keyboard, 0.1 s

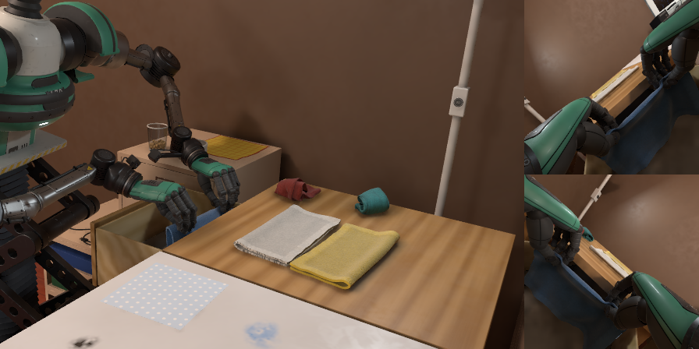R -136 509 1092, 50 86 -11, 84 -51 -18, 0, tips 16 43 123, 22 59 125, 4 57 124, -12 54 122, -27 56 109. L -65 512 1218, 35 87 -36, -61 50 62, 1, tips 16 -41 123, 21 -58 126, 4 -57 125, -12 -51 121, -27 -53 109. Base. Camera 670, 2 33 94, 100 -7 0

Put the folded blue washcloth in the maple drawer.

R> d3 f6 s2 L> d3 f6 s2 x1
